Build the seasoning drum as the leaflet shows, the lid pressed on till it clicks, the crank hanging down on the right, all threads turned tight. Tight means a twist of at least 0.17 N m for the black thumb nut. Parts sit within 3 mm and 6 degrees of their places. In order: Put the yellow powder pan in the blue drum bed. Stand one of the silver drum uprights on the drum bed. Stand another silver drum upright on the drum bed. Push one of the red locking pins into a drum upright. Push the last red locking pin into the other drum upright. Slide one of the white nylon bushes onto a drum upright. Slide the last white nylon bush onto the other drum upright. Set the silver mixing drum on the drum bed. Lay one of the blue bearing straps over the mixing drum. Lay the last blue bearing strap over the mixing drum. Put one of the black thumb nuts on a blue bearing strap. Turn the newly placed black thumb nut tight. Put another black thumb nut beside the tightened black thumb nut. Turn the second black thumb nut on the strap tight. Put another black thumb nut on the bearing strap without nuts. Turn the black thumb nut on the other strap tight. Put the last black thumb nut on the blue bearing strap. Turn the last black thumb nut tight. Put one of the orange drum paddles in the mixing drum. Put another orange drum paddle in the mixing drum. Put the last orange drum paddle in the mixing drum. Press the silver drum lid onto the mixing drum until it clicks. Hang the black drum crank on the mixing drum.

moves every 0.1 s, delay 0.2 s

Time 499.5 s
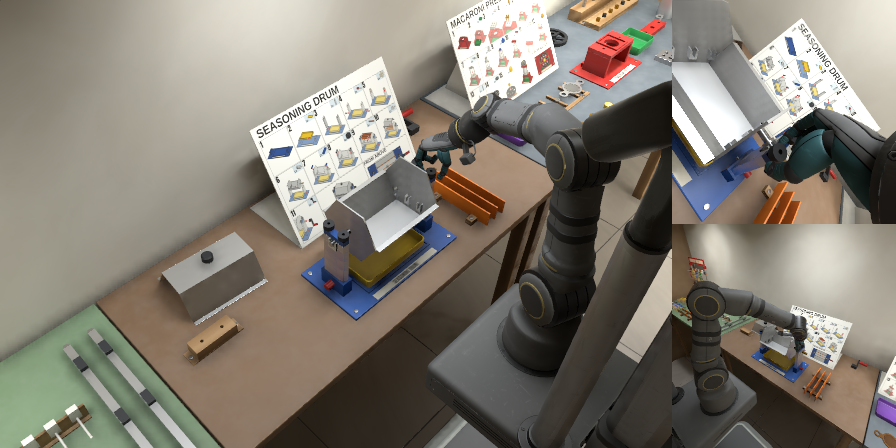C546 R552729513500600500416500555018t513518604i513561605m506536562e590651431

R500500501500501500500t500504500i499496500
R500500501500502500500i500496500
R500500501500504500500t500503500i500495500
R500499501500507500500t500503500i500495500
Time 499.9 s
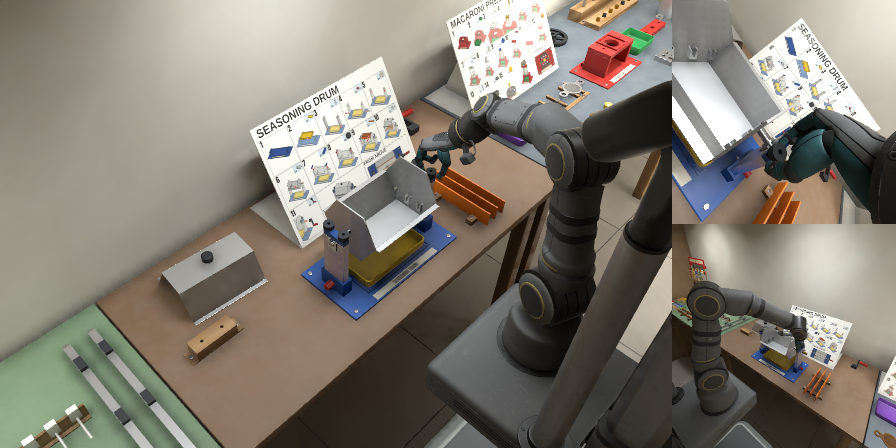C546 R552729513500600500416500555015t513520604i513559605m506536562e590651431

R499499500500511500500t500503500i500495500
R499500500500516500500t499500500i500498499
R500500500500523500500t501513496i502486495m500500499
R500500500500529500500t503525491i504475489m500500497
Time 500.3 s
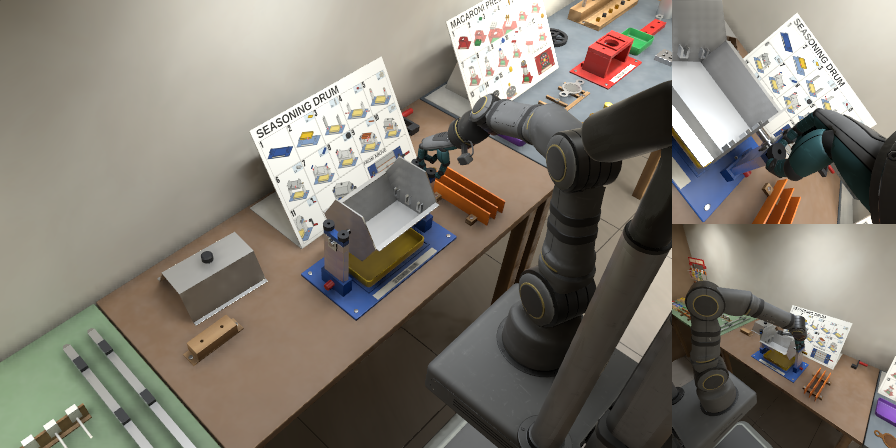C546 R552729513500600500420500560011t513522604i512555606m506536562e590651430

R500500500500534500500t505531486i506470485
R499500500500536500500m500500497
R499500500500537500500i503470484m500500497
R499499501501538500500t509529487
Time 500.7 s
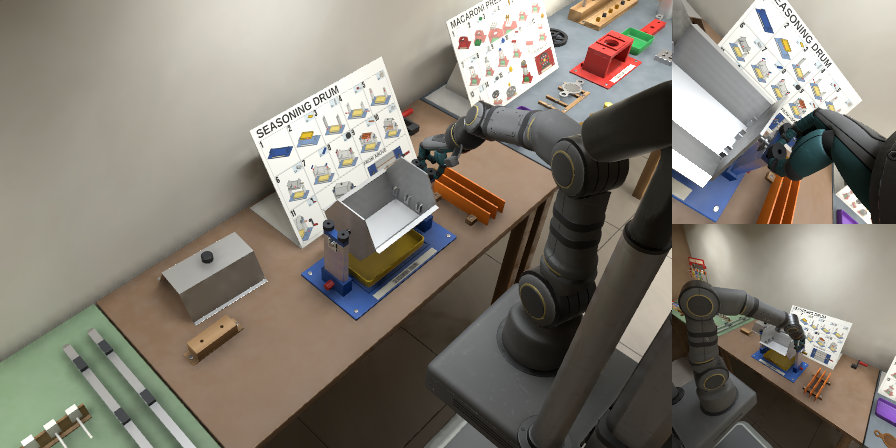C546 R552729513500600499439501579007t511525604i516553605m506536559e591650426

R500499501501538501500m500500497
R500499501501539500500
R500499501501539500500t512530486i505471485m500500498
R500499502501539500500
